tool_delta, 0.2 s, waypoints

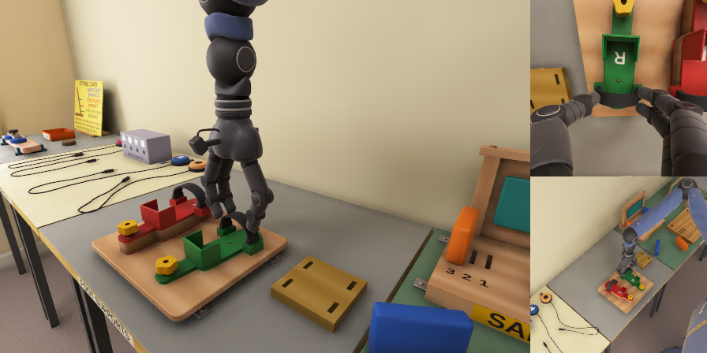R -51 247 492, 0 100 0, -69 0 73, 62, tips 0 -43 177, 15 41 178, -15 41 178. Camera 1112, 0 34 94, 100 0 0

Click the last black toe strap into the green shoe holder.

R500500499500500500488t500506499i500495499m500494499
